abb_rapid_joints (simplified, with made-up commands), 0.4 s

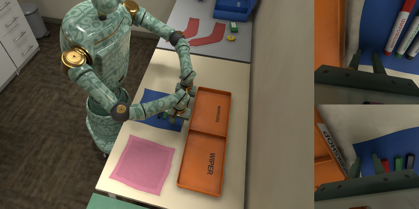R joints 79 18 -78 73 101 -106 -15, 578 -104 13, 0 -1 -100, -98 -19 0, 32. L joints 78 14 -78 77 100 -108 16, 549 54 14, 0 0 -100, -98 -19 0, 32. Torso joints 234. Base. Camera 819 -796 1091, -29 55 -78, 89 46 -1
T_ROB_R: MoveAbsJ [79.0,18.5,-77.7,72.6,100.8,-106.2,-15.3], v10, fine, tool0;
T_ROB_R: g_MoveTo 32.2;
T_ROB_L: MoveAbsJ [78.0,14.2,-78.4,76.6,100.4,-108.2,15.8], v10, fine, tool0;
T_ROB_L: g_MoveTo 31.5;
Set_torso [234.4];
Set_base [0.0,0.0,0.0];

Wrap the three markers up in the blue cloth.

T_ROB_R: MoveAbsJ [78.2,18.0,-77.8,71.4,99.8,-105.2,-16.5], v20, fine, tool0;
T_ROB_R: g_MoveTo 32.3;
T_ROB_L: MoveAbsJ [77.2,14.0,-78.4,75.5,99.2,-107.1,14.6], v20, fine, tool0;
Set_base [-0.1,-0.1,0.0];
